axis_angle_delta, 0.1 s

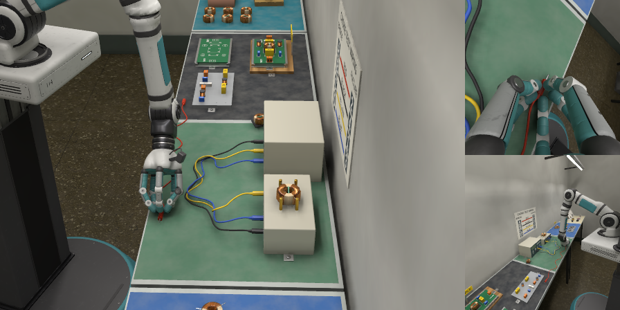R 511 -135 22, 22 -66 -72, -97 -8 -22, 18, tips 0 -16 146, 15 -5 147, 10 14 147, -9 14 146, -16 -6 146. Base. Camera 1148 -1272 1037, -30 78 -55, 94 35 -1

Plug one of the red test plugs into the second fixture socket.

position: 0.0 -0.1 -0.3; gripper: 1.1; thumb: 0.0 0.3 -0.2; index: -0.3 0.1 -0.3; middle: -0.3 -0.5 -0.3; ring: 0.2 -0.4 -0.2; little: 0.4 0.2 -0.2
base: 0.0 0.0 0.0
